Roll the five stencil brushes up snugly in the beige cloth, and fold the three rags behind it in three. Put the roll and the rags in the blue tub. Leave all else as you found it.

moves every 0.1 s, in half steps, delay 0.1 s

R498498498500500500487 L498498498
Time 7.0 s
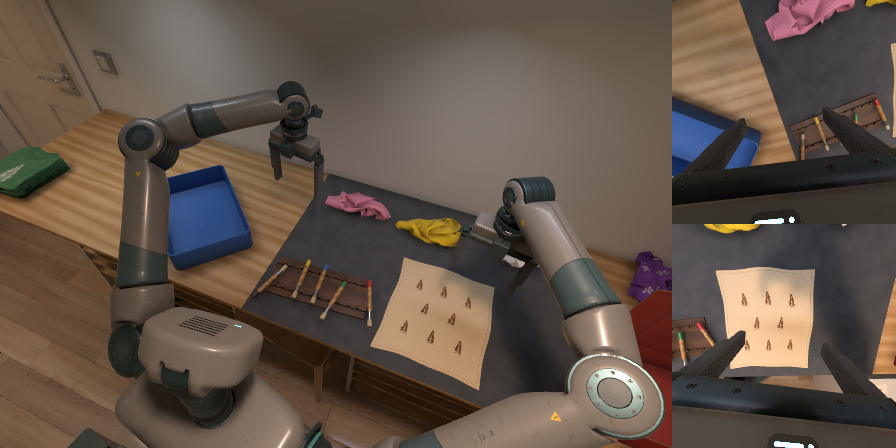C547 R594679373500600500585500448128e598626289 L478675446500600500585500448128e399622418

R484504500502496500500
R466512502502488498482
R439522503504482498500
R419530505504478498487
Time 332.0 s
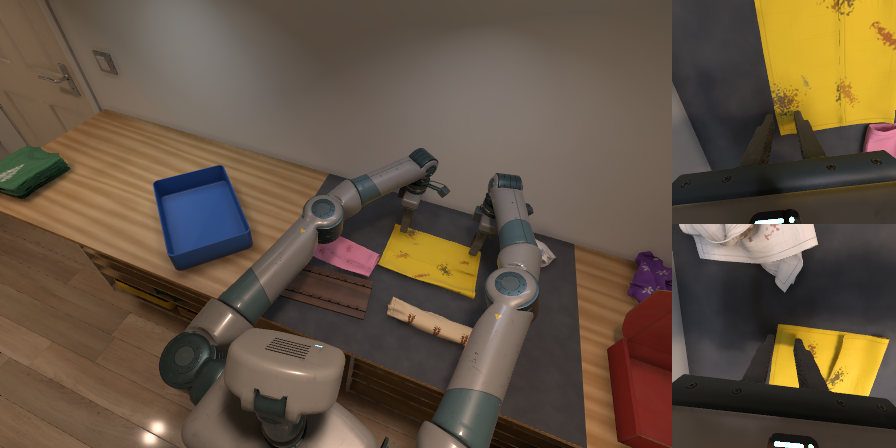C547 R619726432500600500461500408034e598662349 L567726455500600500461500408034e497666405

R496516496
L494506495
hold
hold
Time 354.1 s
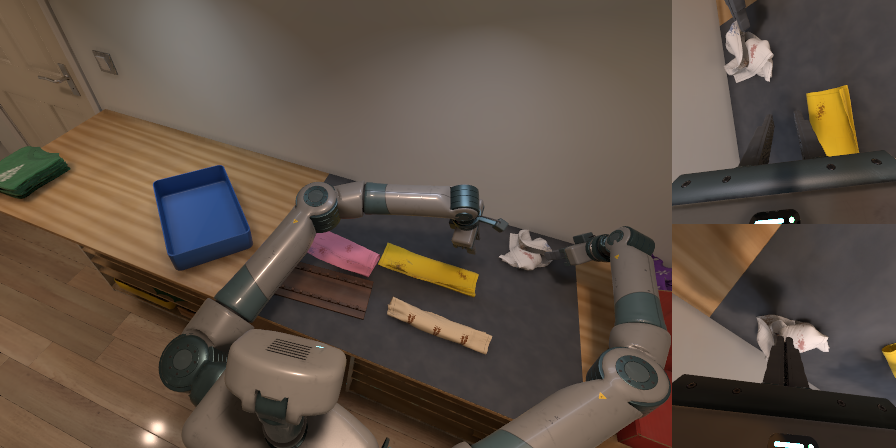C547 R669711417492585553405509470003e635661306 L608701417544587524465541416034e494654404

R497424455502480480500e505458456
R498422445502478478500
R499422437503478476500
R499422436503478476500
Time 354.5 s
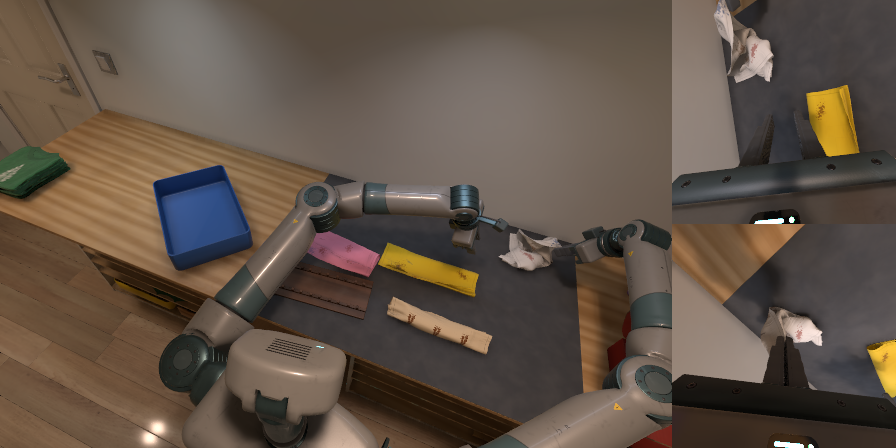C547 R669700411495585553409519462003e636654298 L608701417544587524465541416034e494654404

R499426436503476476500
R499430437501476476500
R498438445501476476500
R499450456500478478500
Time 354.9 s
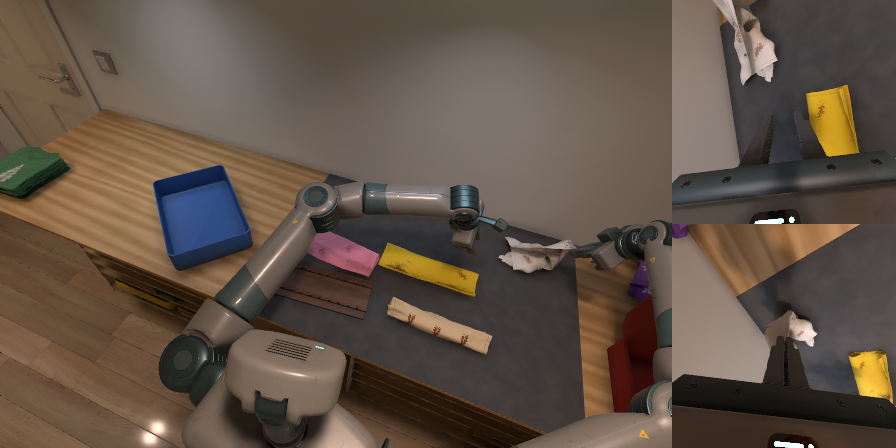C547 R670688401500584554418531452003e638649287 L608701417544587524465541416034e494654404

R499466472502484484500
hold
hold
R496496498
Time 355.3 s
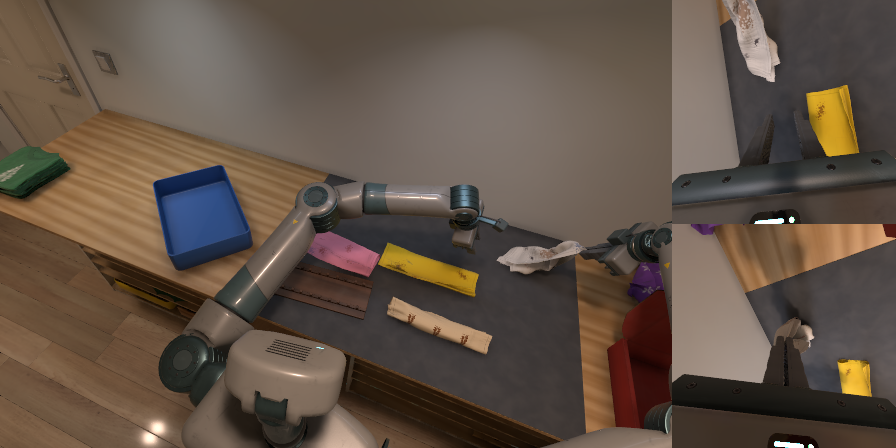C547 R670682395503583555427539444003e639647281 L608701417544587524465541416034e494654404

hold
hold
hold
hold
R491496487498502502500
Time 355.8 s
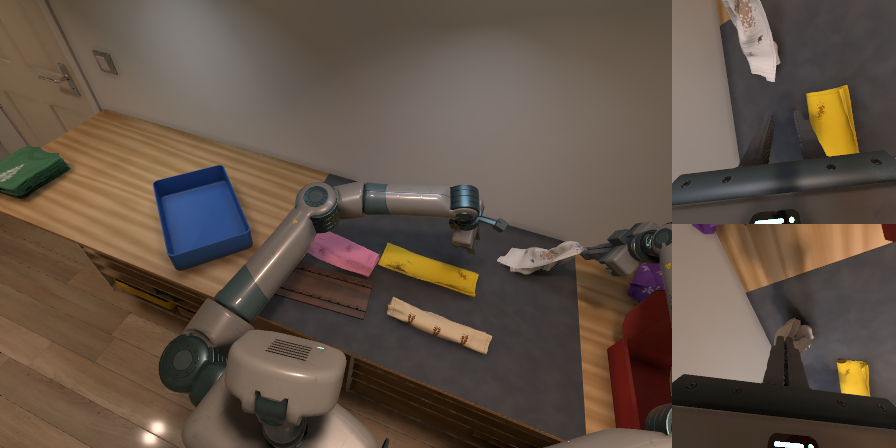C547 R670681395503583555427540444003e639647281 L608701417544587524465541416034e494654404

R485496472498504504500
R477496453495506506500
R472494441495508508500
R469494430495508508500
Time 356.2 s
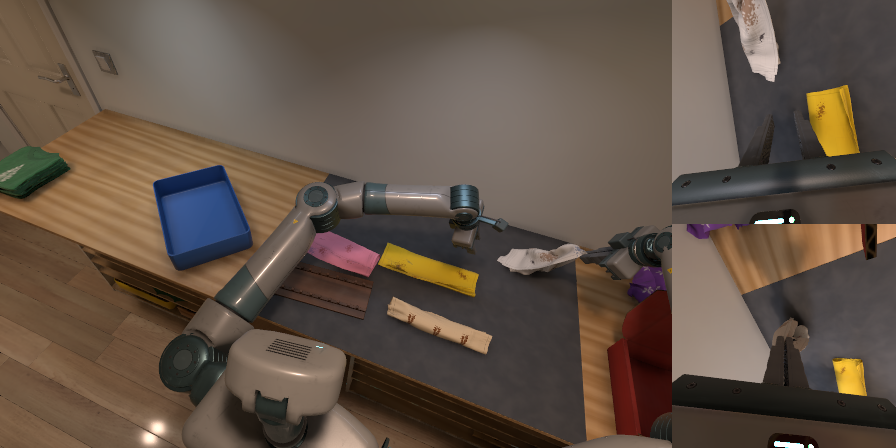C547 R668681391503584554425537445003e639647277 L608701417544587524465541416034e494654404

R468494424495508508500e507502436
R465496418495508508500e506504430
R463496415495508508500e504506428
R463494415495506508500
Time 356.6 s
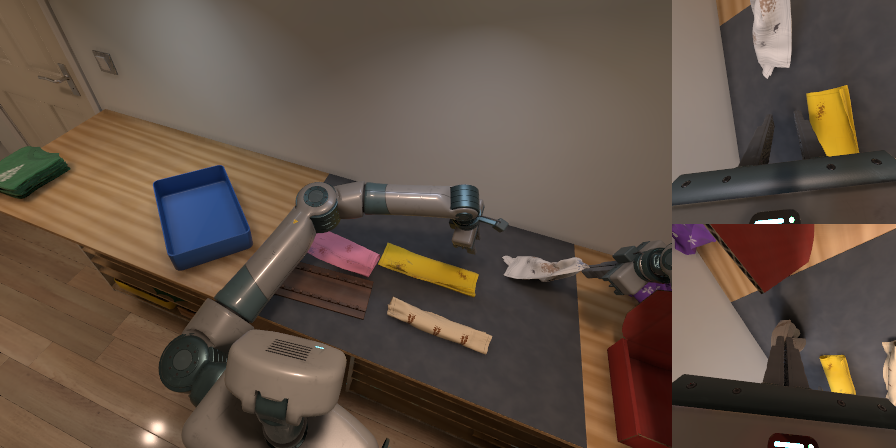C547 R664681379502586552421533448003e641647266 L608701417544587524465541416034e494654404

R463494417495506508500
R466496422495506510500
R468496428495508510500
R472496439495508508500
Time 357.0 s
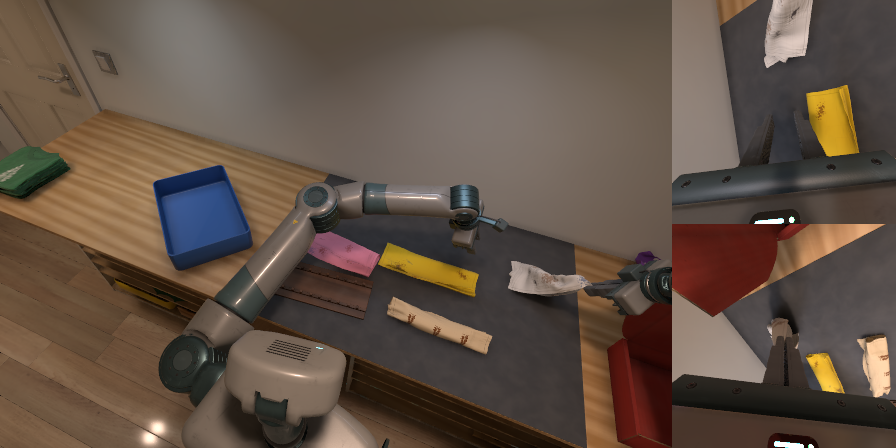C547 R658681366500587550418528451003e641649254 L608701417544587524465541416034e494654404

R475496449495506508500
R484496466495504506500
hold
hold
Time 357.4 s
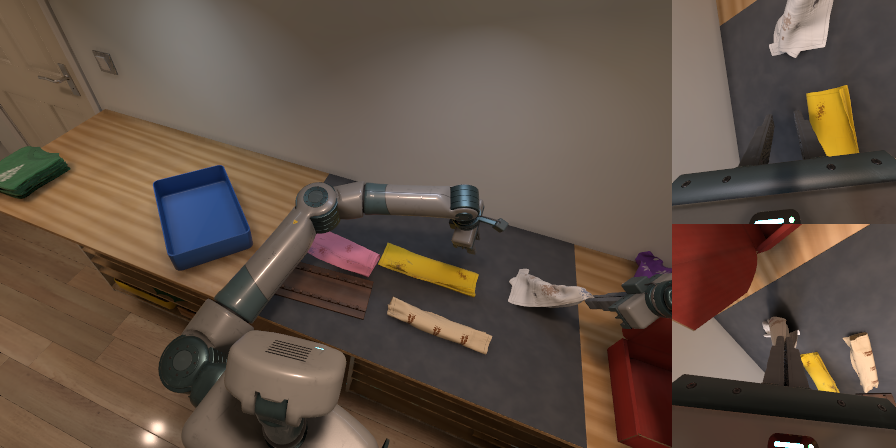C547 R655680358499588548415524453003e641651248 L608701417544587524465541416034e494654404

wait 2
R496498500
R491498507 B500500498
R488498517500498500500 B500500494
R483496528500496500500 B500500489
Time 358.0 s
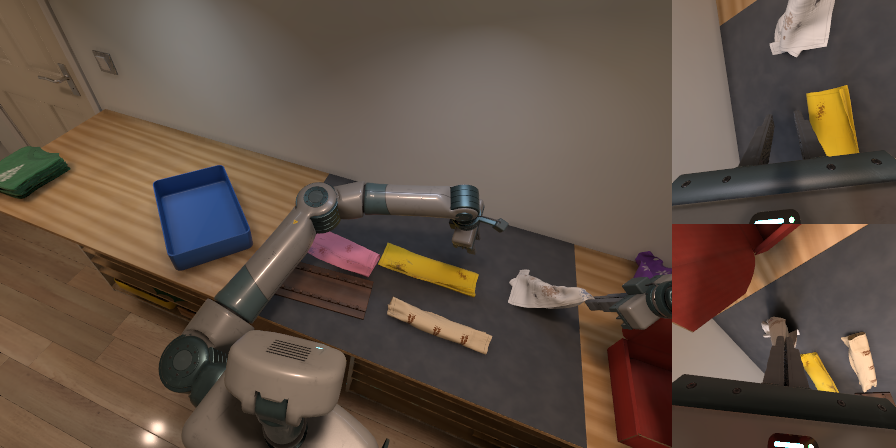C547 R655680357498588547415523453003e641651247 L609701416544587524465541416034e494654404

R478496540500492500500 B500500485
R472496551502490500500e497478544 B500500483
R467498559502490500500 B500500481
R465498563500490498500 B500500480
